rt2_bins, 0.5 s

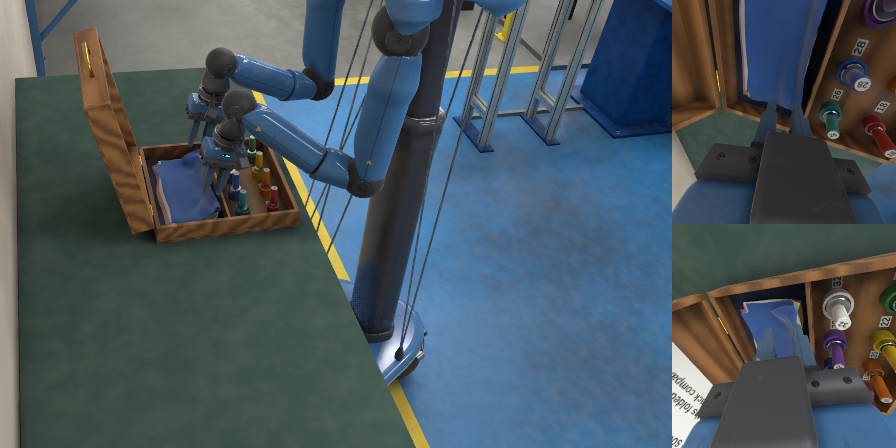R 405 -140 97, 26 -1 -97, -96 5 -26, 26. L 414 54 98, 26 -1 -96, -96 4 -26, 22. Base. Camera 734 1398 1162, -34 -69 -64, -93 35 11

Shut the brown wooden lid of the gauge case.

0 126 129 152 128 122 128 120 126 126 151 128 122 128 119 128 128 128
